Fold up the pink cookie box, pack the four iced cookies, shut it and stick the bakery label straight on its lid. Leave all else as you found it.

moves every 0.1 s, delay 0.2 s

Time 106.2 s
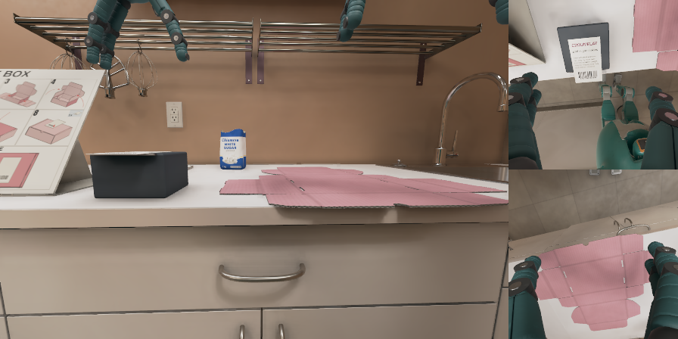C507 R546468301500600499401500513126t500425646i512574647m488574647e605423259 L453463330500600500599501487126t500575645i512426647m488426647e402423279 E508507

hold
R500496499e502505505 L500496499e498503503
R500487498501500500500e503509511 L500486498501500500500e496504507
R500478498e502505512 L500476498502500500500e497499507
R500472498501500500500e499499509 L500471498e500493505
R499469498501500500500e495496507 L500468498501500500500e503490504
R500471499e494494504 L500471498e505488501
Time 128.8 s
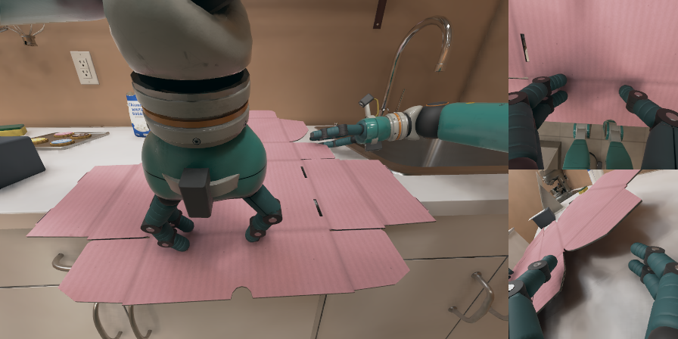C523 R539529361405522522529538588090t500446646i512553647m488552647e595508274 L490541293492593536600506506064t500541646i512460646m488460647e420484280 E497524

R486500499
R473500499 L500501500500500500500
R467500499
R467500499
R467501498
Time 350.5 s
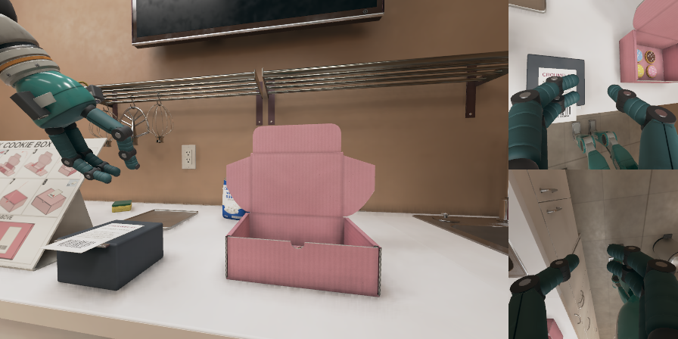C501 R664498223490599511479509403034t500474645i512525647m488525647e624457160 L445501331543581540590459486034t500526646i512475647m488476646e374447249 E509502

R466496540507497506500e506501511 L524486517480484481500
R465496540507496506500e506501513 L523487517480483481500
R465495540507496506500 L523486517481483481500
R465495540507497507500 L524487516480483481500
R466495540507497507500 L524486516480483481500
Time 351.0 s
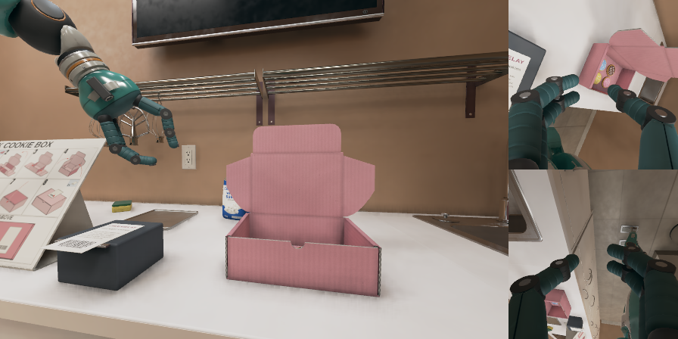C501 R645495244478595521483518403034t500474645i512525647m488525647e628457167 L459493340561575527568433531034t500526646i512475647m488476646e383443261 E509502

R466495539507496507500 L523487516480484481500e515499516
R465495540507496506500 L522488516480484481500e513501514
R465496540507497506500 L520490515481483481500
R466496540507497507500 L519494515482484483500
R465496540507497507500 L525495523489490489500
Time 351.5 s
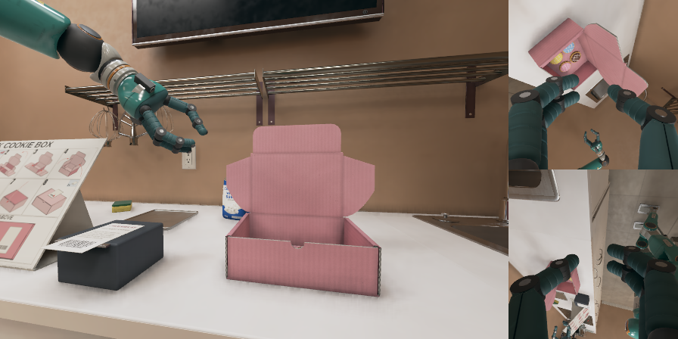C501 R626492266466589531487528405034t500474645i512525647m488525647e631456177 L471486348578559523528436571034t500526646i512475647m488476646e390444269 E509502

R466495540507497506500 L532495532496496495500
R466496540507497506500 L535498537
R466496540507496507500 L532501537
R465495540507497507500 L520502523
R465495540508497506500
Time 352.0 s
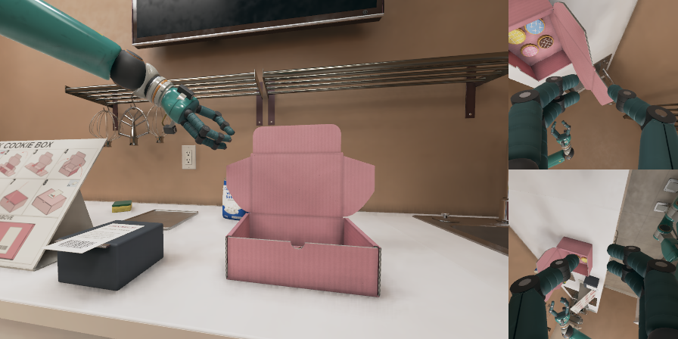C501 R607490288454580538489538408034t500474645i512525647m488525647e633455192 L487484364581553524515442580034t500526646i512475647m488476646e406448283 E509502

R464495539508497506500 L499499500
R464495539507497507500e496498534
R465496540507497507500e496497536
R466496541507497506500
R466498540506497506500
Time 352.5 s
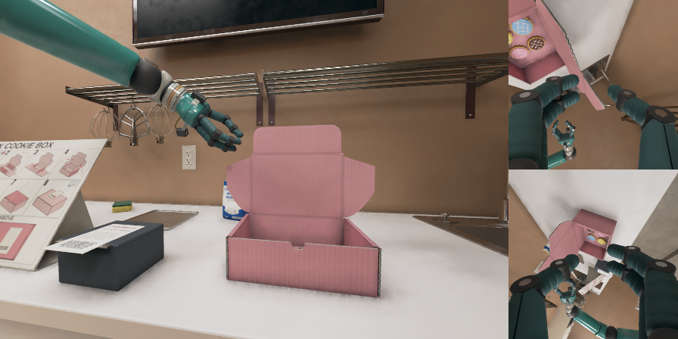C501 R588486309443568545489548413034t500474645i512525647m488525647e632454210 L489484366581553524514441579034t500526646i512475647m488476646e409449285 E509502

R466493540508497506500
R466495540508496507500
R467497541508496508500
R470499544
R474500546502500502500e476503544
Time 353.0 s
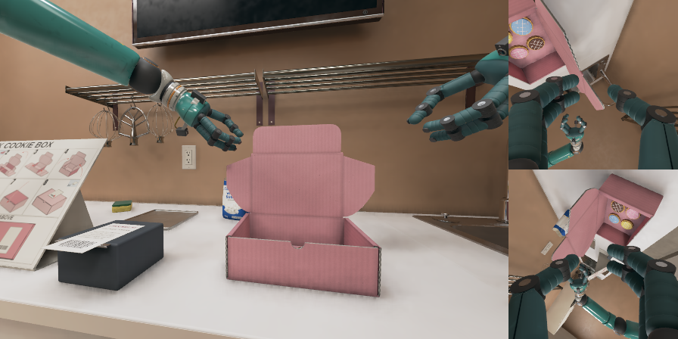C501 R570484332432555548488557419034t500474645i512525647m488525647e627457231 L489484366581553524514441580034t500526646i512475647m488476646e409449285 E509502

R477501548e471502545
R481503546
R489504529
R496500510
hold
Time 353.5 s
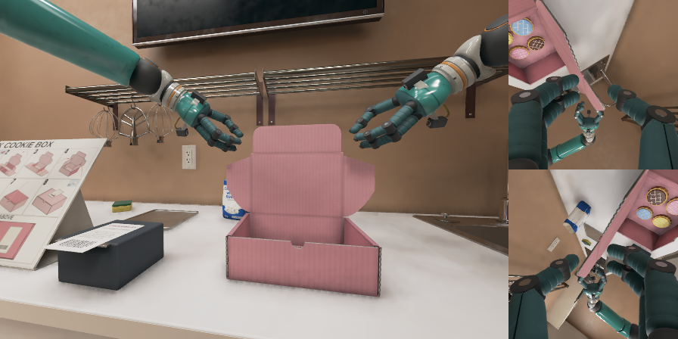C501 R559485354431553549488558419034t500474645i512525647m488525647e613460252 L489484366581553524514441580034t500526646i512475647m488476646e409449285 E509502

hold
hold
hold
R501500501 L500501501
R501500501 L500501501
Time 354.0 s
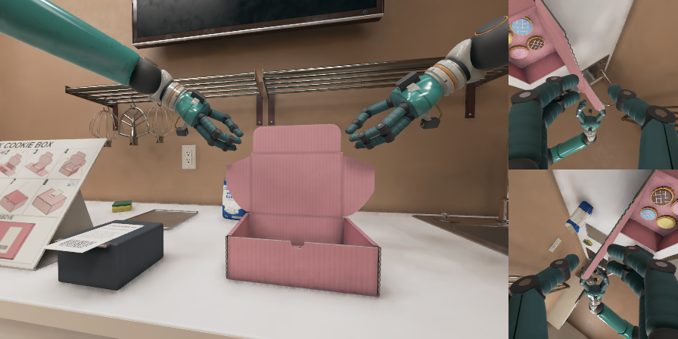C501 R559484354431553549488559420034t500474645i512525647m488525647e613460252 L489484366581553524514441580034t500526646i512475647m488476646e408449285 E509502

R500500501
hold
hold
hold
R487501501501500500500 L509501498500501501500
R475502503501500499500 L518502497501502501500
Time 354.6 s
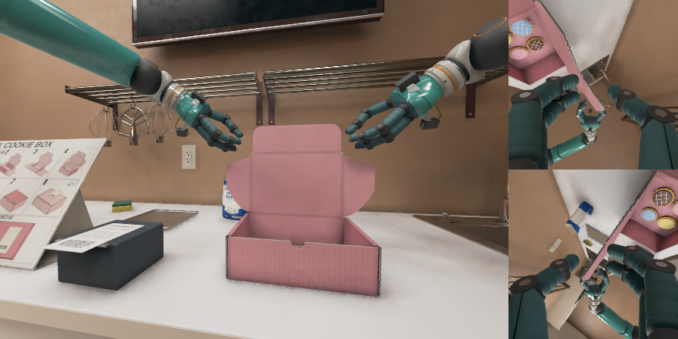C501 R559484355431553549488559420034t500474645i512525647m488525647e613460253 L489484366581553524514441580034t500526646i512475647m488476646e409449285 E509502

R468503504501499499500 L522502496e511496503
R471503504502499499500m500499500 L521502496e510495502
R481503499507495495500t500504499i500497499m500497499 L522501496501500500500e511496502
R492501494512490491500t500500501i500499500m500499500 L520502496502501500500t500499500i500501500
R499500492515488489500t500504499i500497499m500497499 L512501494508505502500t500496499i500504499m500503500
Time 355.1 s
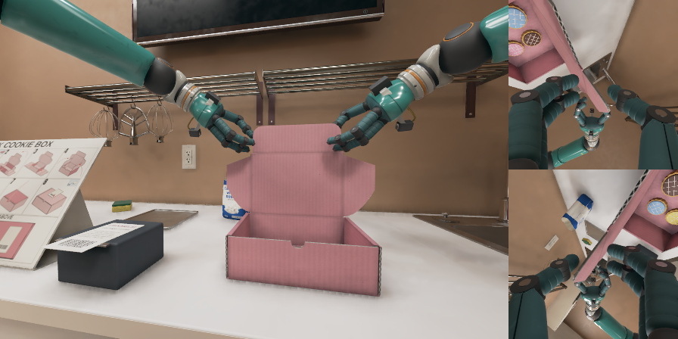C501 R546486356431553550493563423033t500475645i512524646m488524646e609459256 L500486365581553523516440579034t500526646i512475647m488476646e414448287 E509502

R500504492516488489500t500500501i500500501m500501500 L503504492514509504500t500499500i500501500m500499500
R499501492516488489500 L498501492518512505500m500501500
R498500491516488489500i500501500 L498500492519513505500
R498502488516488489500i500499500m500500501 L498501492519512505500
R498504485515488489500 L499502491519512505500t500499500i500501500
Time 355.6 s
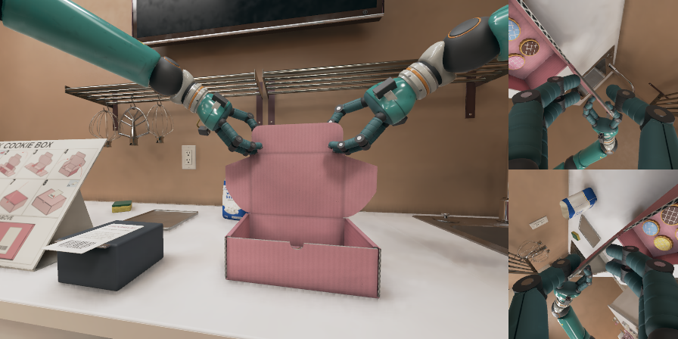C501 R545487351431553550523581446031t500475646i512524647m488523646e613461253 L502486361582553523532425557032t500525645i512476647m488476646e412449286 E509502

R497503483515488489500t500501499 L498502488518512505500
R496504483515488489500t500502499m500499500 L497503485518512505500
R497505484514490490500i500497499 L497502483518512505500i500502499
R498506485512491491500m500499499 L497503483518511505500
R498507485512491491500t500506499i500495499m500496499 L497504484516510505500t500496499i500505499m500503500
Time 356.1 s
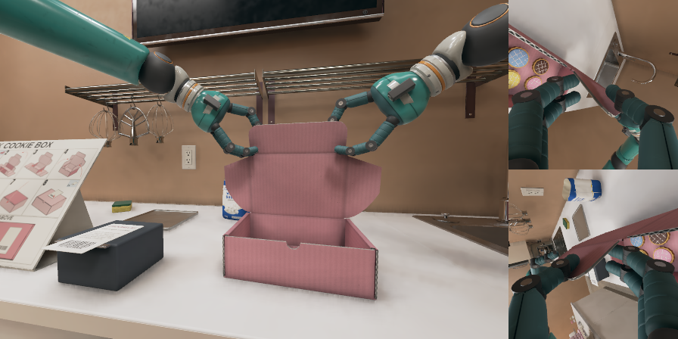C501 R543489343431553550547585476032t500475646i512525647m488523647e618463248 L501488354582553523549415520031t500524645i512475647m488477646e405450284 E509502

R497508485512490491500t500510497i500491497m500493498 L497506485514509504500t500492498i500507498m500505499
R497512481515488488500t500516495i500487496m500489497 L498506486513509504500t500489497i500510498m500508498e490500494
R496517478518486486500t500520493i500483495m500488496 L497507485514510504500t500502501i500501500m500499500e490500494
R497519480518486487500t500519493i500483495 L497509481518512505500i500501500m500498501
R498519485516487488500i500483495m500494498e506506492 L495515478521514506500t500505502i500502500
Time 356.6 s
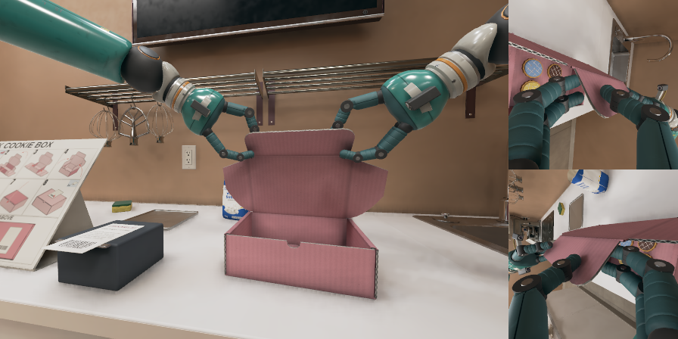C501 R542494333431553550564576508021t500479644i512523647m488512644e623465242 L500491345581553523557419487019t500516644i512478647m488482645e399451280 E509502

R499516492514489489500t500512496i500486496m500498500e503505496 L496517480521513505500
R499513498512490490500t500507498i500489497m500501501e501506500 L497517485518512505500i500502499
R500514501510492492500t500504500i500492498m500504503 L499515492515511505500t500496499i500505499m500503500
R501512503509493494500t500501500i500495498m500505502 L501511498514510504500t500493498i500507498m500505499
R501510504509493493500t500501500i500497499m500506502 L501511501512508503500t500490496i500510497m500508497
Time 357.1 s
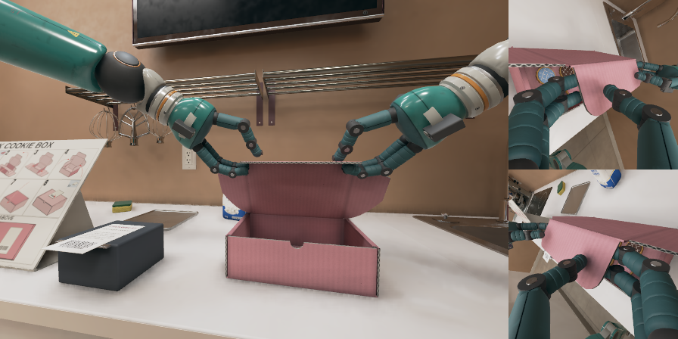C501 R541502329431553550572558538013t500483644i512518646m488509643e625468240 L498500337581553523557436448025t500520645i512477647m488480646e393455278 E509502

R501508505509493492500t500501500i500499500m500505501 L501511502510506503500t500502501i500503500m500499500
R500507505510492492500t500500501i500502501m500504501 L501508503510506503500m500497501
R500506505511491492500t500499500m500503501 L501505503512508503500t500507503
R501507507512491491500 L500504504513508503500
R502508508513491490500m500502501 L500504504512507503500t500501500
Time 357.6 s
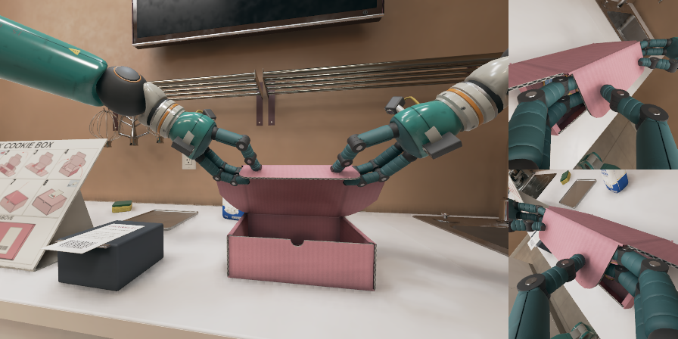C501 R542505331431553549571540558020t500481645i512519646m488516645e625473241 L498504338582553523551452429021t500519645i512481647m488482646e393460279 E509502

R501506505509494493500 L500503502507505502500i500499500
Rt500505499i500496499m500499500 L501501501
Rt500507498i500495498m500497499
R500501501 Li500501499
Li500502499
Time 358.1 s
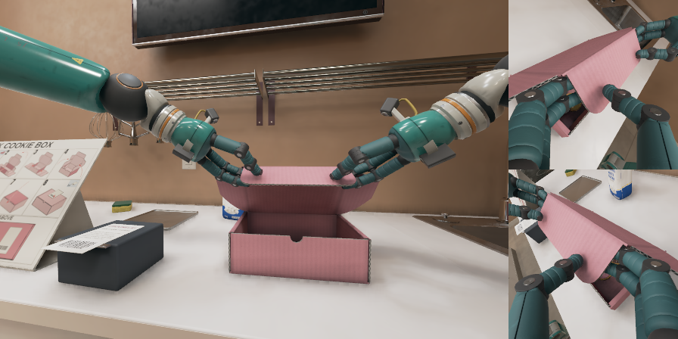C501 R542507333431553550569525568021t500480645i512519646m488516646e624475242 L498506339582553523547462420023t500520646i512479647m488481646e393462280 E509502

R500501501t500505499i500496499
L500499499i500503500
Rt500504499
Ri500497499m500501500
Rt500503499 Li500504499
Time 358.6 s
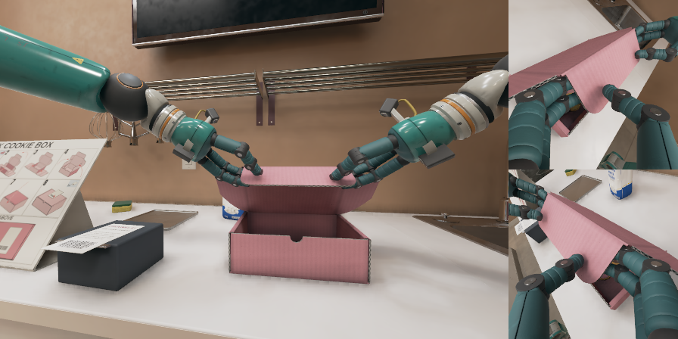C501 R542507333431553550569525568020t500480645i512519646m488515645e624475243 L498505339582553523547462420023t500520646i512479647m488481646e393462280 E509502

Ri500498500m500502501
Rt500502500 Li500505498
Rt500503499m500501500 L501502501504503502500
L502505505511507503500
Rt500502499 L502505506512508503500
Rm500501500 L500503504507504502500i500504499
R500497500496503503500t500501500i500499500 L500501501i500502500
R500492499488509509500t500500501i500501500m500499500
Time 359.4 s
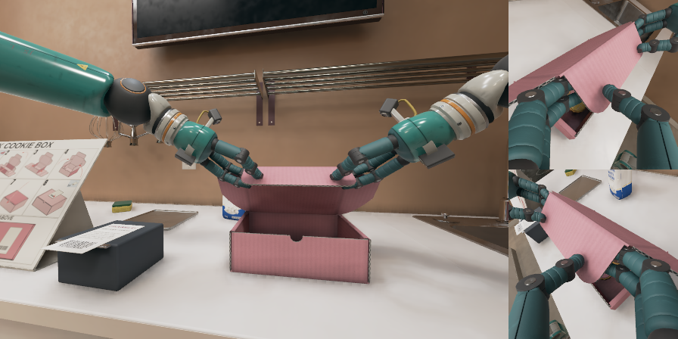C501 R542507333431553550569525568020t500481645i512519647m488516646e624475243 L499507340582553523541474413021t500520646i512482646m488481646e393465281 E509502

R499487499482514513500t500498500i500502500m500501500 L500498499495497499500t500506500i500495500m500494500
R499485498480515514500t500496500i500503500m500503500 L499493499486491496500t500507500i500493500
R501483501480515514500t500495500i500504500m500505500e498484500 L499490498478486494500t500507500i500492500
R503481507480515514500e496484502 L500489498476484494500i500495500
R507479511480516514500i500502499m500503500 L500486501476484494500i500498500
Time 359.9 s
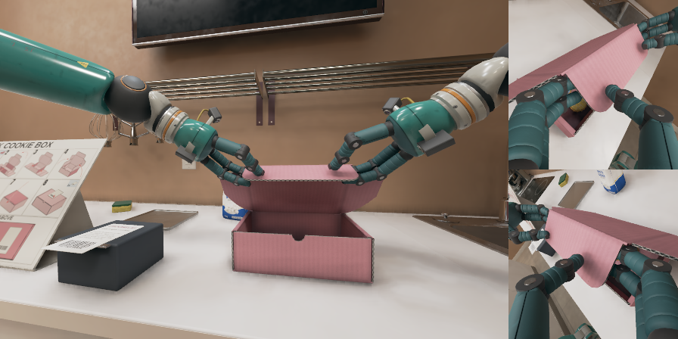C501 R542502332431553549573554543025t500478645i512523647m488518646e624470242 L499504340582553524547462421032t500526646i512478646m488477646e393462280 E509502

R510479512480515514500 L499481508476485494500
R513483510480515514500 L498481513476485493500t500498499e508486501
R515487507481515514500 L496482515476485493500
R525490502485512511500i500498499 L491483513477485494500t500497499
R539494497493506506500 L487485511477485494500t500497500
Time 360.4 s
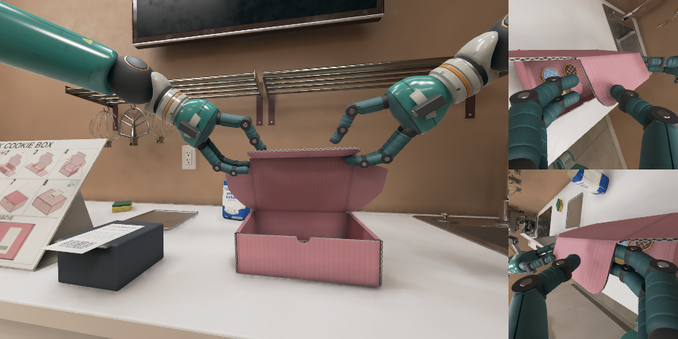C501 R546492338431553549560580498032t500476645i512527647m488522646e622464243 L498495344582553523558428462037t500529645i512475646m488475646e396454280 E509502

R541498497503500500500i500497499 L478490511482488495500t500497500
R529502499513495495500 L464494512491494497500
R516503502520492492500i500497500 L462499511503500500500
R510504503524491491500 L473502510514504501500
R510504503525491491500 L485503508522506502500
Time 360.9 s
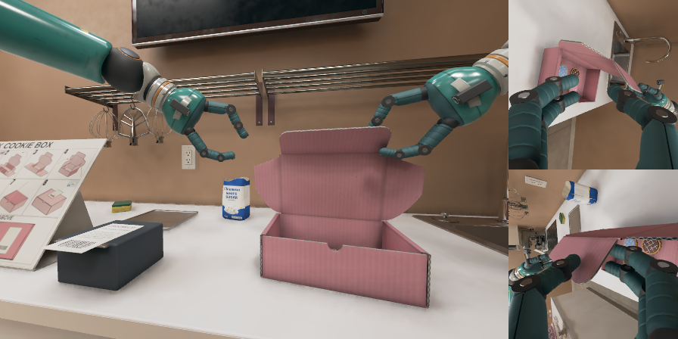C501 R563490338431550553557582498031t500475645i512526646m488522646e627468236 L485490350582553524555417496034t500526645i512475646m488475646e391454276 E509502

R510504504525491491500e505516493 L492503506525507502500
R510504504525491491500i500497500 L493503505526507502500
R509505505525490490500 L493505506526507502500
R509507505524490490500 L493506507526507501500e491519498
R509506505525491491500 L494505508526508501500
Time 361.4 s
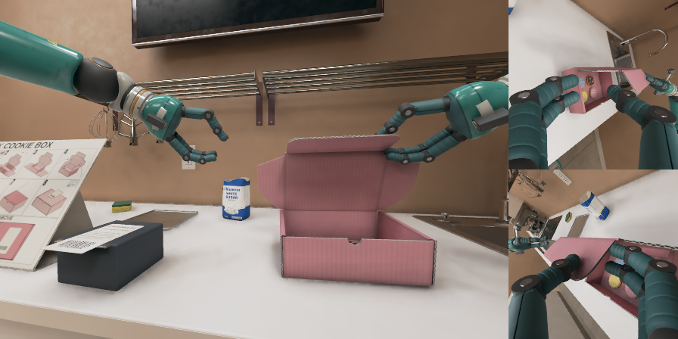C501 R568492340429536560566562542032t500475645i512526647m488522646e630479233 L478491354583544534555429457034t500526645i512475646m488475646e385462273 E509502

R509506505525491491500i500496499 L494505508526508502500
R509505505525491491500 L494505507526507502500
R508506505525491491500i500496498 L494506507526507501500
R507507504525491490500t500501499 L495506507526508501500
R507516506521493492500 L496506507526508502500
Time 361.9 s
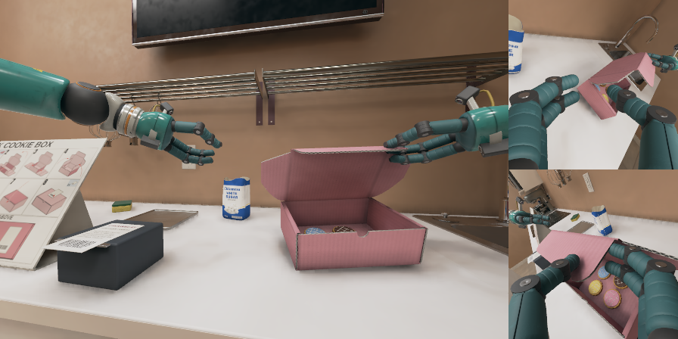C501 R572495342423521560563525573032t500475645i512526647m488522646e628494235 L475493358587529540548460422034t500526645i512475646m488475646e382476273 E509502

R507531509512496496500t500502499 L496506506526507502500
R506533508505498498500 L496515507521506501500e506541502
R503517504i500496499 L496530510512503500500e511547503
R501504501t500503500 L497532509504501500500e511538502
L499517505501500500500
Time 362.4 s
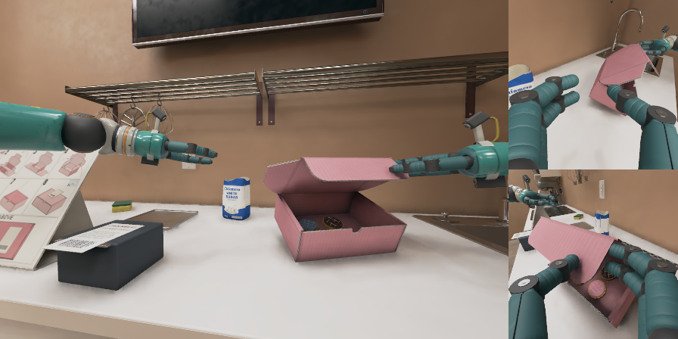C501 R575505346418514556557500582033t500474645i512525646m488522646e623505238 L473499361592514537538498407034t500526645i512475646m488475646e384496274 E509502

hold
Rt500503500 L500500500
L500501500
hold
R499500501
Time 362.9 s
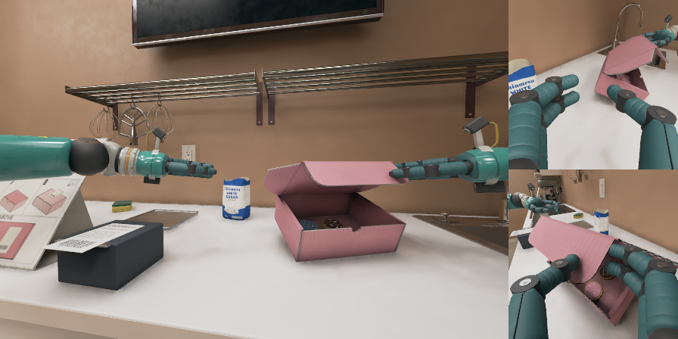C501 R575506346418514556557500582032t500475645i512526647m488522646e623505238 L472506363592514537538500407034t500526645i512475646m488475646e386501274 E509502

R498499505497500499500t500503499
R498498510494500499500
R497498514492501498500i500495499
R497499515491501498500
R497499515491500498500
